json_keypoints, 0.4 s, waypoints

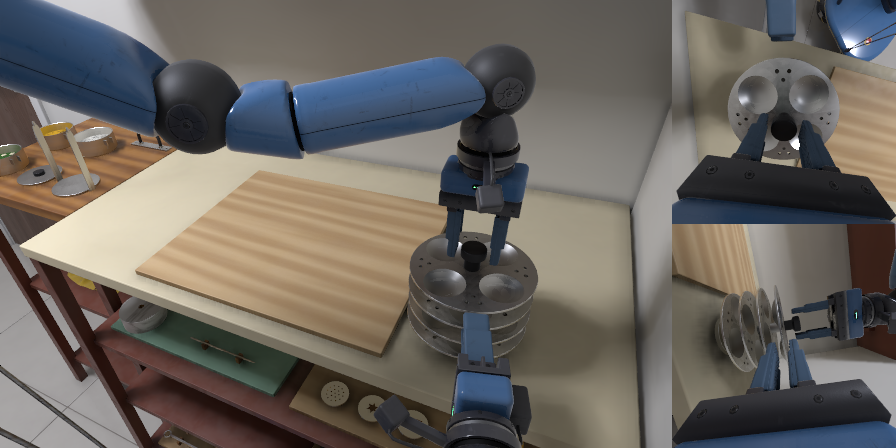R 604 -119 130, 58 81 1, -1 0 100, 17. L 672 -25 164, 0 0 -100, -68 74 0, 44. Base. Camera 330 -400 550, 30 76 -57, 91 -41 -7
{"right": {"points": [534.0, -217.1, 128.9, 603.8, -119.4, 111.2, 603.6, -119.5, 148.0]}, "left": {"points": [671.4, -25.2, 283.8, 649.9, -1.4, 163.8, 693.2, -48.7, 163.8]}, "base": [0.0, 0.0, 0.000]}

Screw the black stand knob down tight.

{"left": {"points": [671.0, -25.0, 284.2, 639.7, -26.8, 164.0, 703.7, -22.9, 164.3]}, "base": [-0.1, 0.0, 0.000]}
